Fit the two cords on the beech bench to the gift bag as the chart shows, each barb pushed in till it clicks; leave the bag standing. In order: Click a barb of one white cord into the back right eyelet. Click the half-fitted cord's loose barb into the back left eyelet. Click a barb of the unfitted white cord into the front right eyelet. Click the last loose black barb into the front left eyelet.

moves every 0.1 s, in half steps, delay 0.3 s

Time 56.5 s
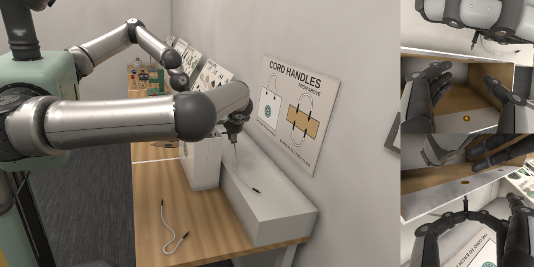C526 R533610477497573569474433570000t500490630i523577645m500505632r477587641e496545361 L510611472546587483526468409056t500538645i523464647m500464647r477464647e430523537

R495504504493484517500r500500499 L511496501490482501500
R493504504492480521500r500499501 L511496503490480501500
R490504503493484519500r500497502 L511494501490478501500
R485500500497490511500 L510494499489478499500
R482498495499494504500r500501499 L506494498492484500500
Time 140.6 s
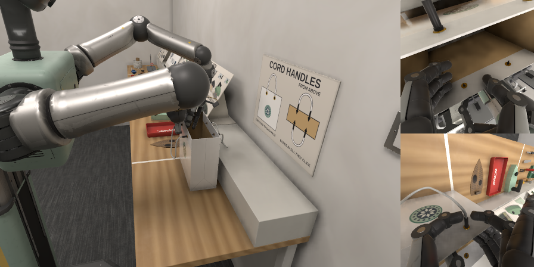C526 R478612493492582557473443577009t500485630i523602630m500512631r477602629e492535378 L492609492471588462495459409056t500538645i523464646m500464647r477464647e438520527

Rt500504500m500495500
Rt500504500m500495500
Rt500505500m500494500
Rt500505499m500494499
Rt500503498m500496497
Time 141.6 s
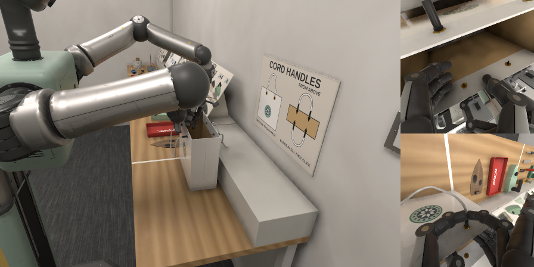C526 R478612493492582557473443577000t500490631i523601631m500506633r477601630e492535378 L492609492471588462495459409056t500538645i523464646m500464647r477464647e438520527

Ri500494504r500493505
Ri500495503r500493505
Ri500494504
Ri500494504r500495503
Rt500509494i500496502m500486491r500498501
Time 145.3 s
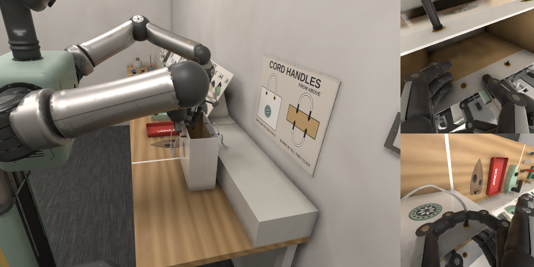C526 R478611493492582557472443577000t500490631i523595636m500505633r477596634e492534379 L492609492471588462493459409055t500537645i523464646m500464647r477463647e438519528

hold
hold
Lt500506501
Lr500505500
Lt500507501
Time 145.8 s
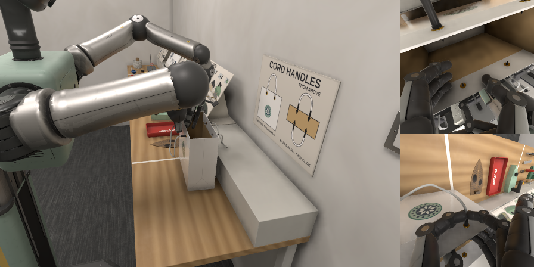C526 R478611493492582557472443577000t500490631i523595636m500505633r477596634e492534379 L492609492472588463492459409055t500537645i523464646m500464647r477463646e437519528

hold
L483504493
Lr500506500
R514496498 L488504493t500507501
R510496497 L493504496
R505496496 L497502497t500507500
R499498496 L501502496t500506500
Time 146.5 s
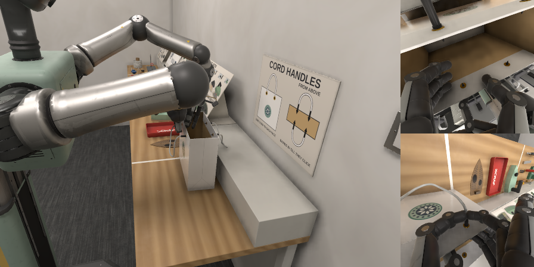C526 R478611493492582557472443577000t500490631i523595636m500505633r477596634e492534379 L492609492472588463492459409055t500537645i523464646m500464647r477463646e437519528

R495498497 L505500496t500506500r500503500
R493500496m500491494 L508498500t500495500i500502500m500502500r500502500
R493500496t500506495m500490494r500500501 L509498501t500485498i500506499m500506499r500503499
R493500496t500507495i500503498m500489493r500498502 L506500500t500476495i500510498m500510498r500507498
Ri500501499r500495504 L504500499t500501500i500498500m500498500r500496500
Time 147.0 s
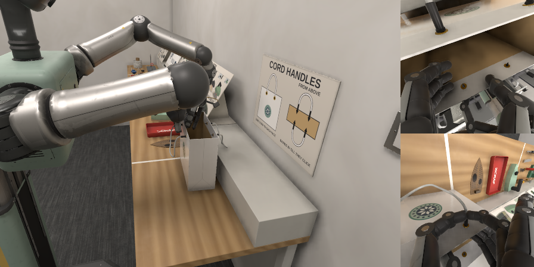C526 R478611493493581558472443577000t500490631i523595636m500505633r477596634e492534378 L493609492470588462494459409062t500544645i523464646m500464647r477467647e439520526

Rt500508494m500488492r500497502 L502498499t500503501i500499501m500498501r500498501
Ri500498501m500487492r500497502 Lt500509502i500494501m500494501r500494501
Rt500509494i500495503m500486491r500496502 Lt500505501r500496501
Rt500510493i500493504m500486490r500495503 Lm500497500r500497500
Ri500493504m500485490r500494503 L499498496t500502500
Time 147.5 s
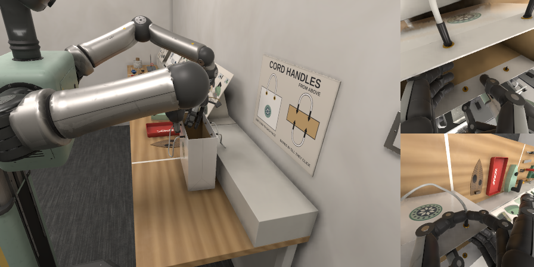C526 R477611493493582558472443577000t500490631i523595635m500505632r477593637e492535378 L495609493470588462494459409049t500533644i523467646m500467646r477467646e441520524

Rm500486490r500496503
Rt500504495i500503498m500494494r500503498
Rt500495497i500510494m500506497r500512492
Rt500490498i500512492m500513498r500513491
Rt500489500i500511492m500514500r500512491
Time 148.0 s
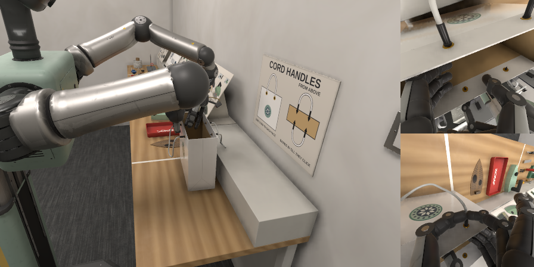C526 R477611493493582557472443577000t500490631i523587640m500505632r477587641e492535378 L495609493470588462494459409056t500537645i523464646m500464646r477464647e441520524

Rm500509501
Rt500496500
Rt500499500
hold
hold
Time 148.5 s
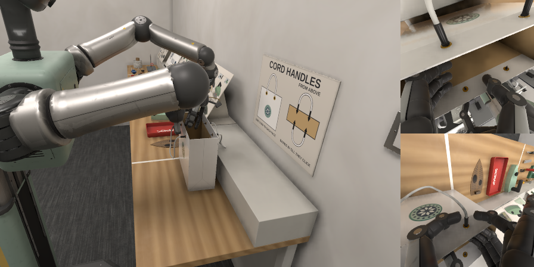C526 R477611493493582557472443577021t500480629i523602630m500518630r477602630e492535378 L495609493470588462494459409056t500538645i523464646m500464646r477464647e441520524

R498492494 L498492499
R497476482 L501472498
R496460472e497472476 L503450497501500498500
R493450462499500498500 L503434497503500495500
R491442457496502495500 L501430504503498491500
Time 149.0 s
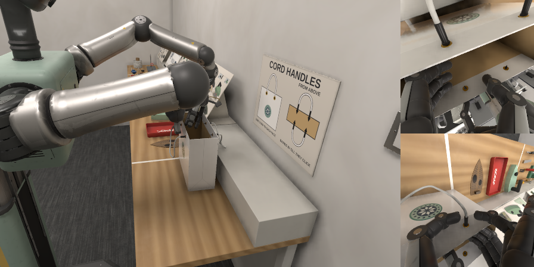C526 R477610492493582557472443577021t500480629i523602630m500519631r477602630e492534378 L495608493470588462494459409056t500538645i523464646m500464646r477464647e441519524

R489432449495504491500 L497432518508496479500
R486424441492504488500 L493438533513494467500
R486422440490502488500 L489446541514492458500
R487430445492502488500e472440465 L488456541514490456500
R492448459493502492500 L491468532510492465500
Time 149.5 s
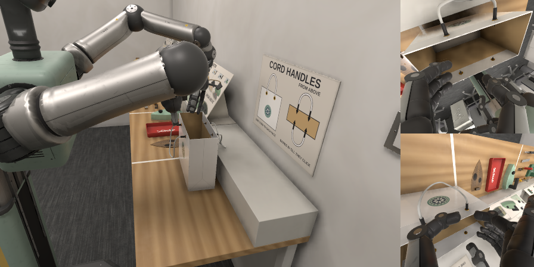C526 R475593479499584555471447580021t500480629i523602630m500519631r477602630e489521367 L496590497486593467490466407056t500538645i523464646m500464646r477464647e429509529

R495466470494502495500 L496478520507494475500
R500486485 L500490506505498488500
hold
L499498498
R497498497
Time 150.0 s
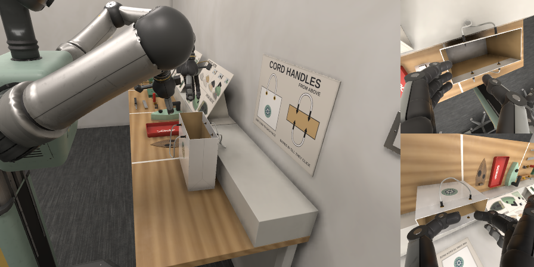C526 R473581470506586551468454583021t500480629i523602630m500519631r477602630e485511360 L495582505514596475488477404056t500538645i523464646m500464646r477464646e411509541

hold
hold
hold
hold
hold
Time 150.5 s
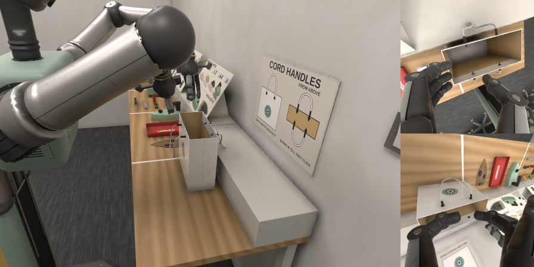C526 R473581470506586550469454583021t500480629i523602630m500519631r477602630e484510360 L495582505514596476488477403056t500538645i523464646m500464646r477464646e410508541

hold
hold
hold
hold
hold
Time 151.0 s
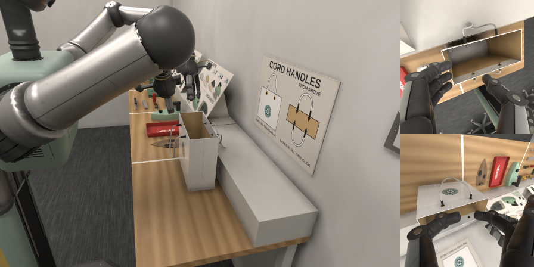C526 R474581470506586550469454583021t500480629i523602630m500519631r477602630e484510360 L495582505514596476488477403056t500538645i523464646m500464646r477464646e410508541

hold
hold
hold
hold
hold
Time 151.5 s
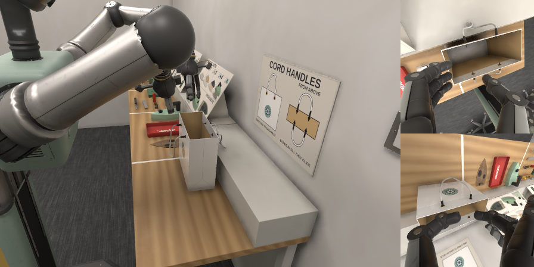C526 R474581470506586550469454583021t500480629i523602630m500519631r477602630e484510360 L495582505514596476488477403056t500538645i523464646m500464646r477464646e410508541

done
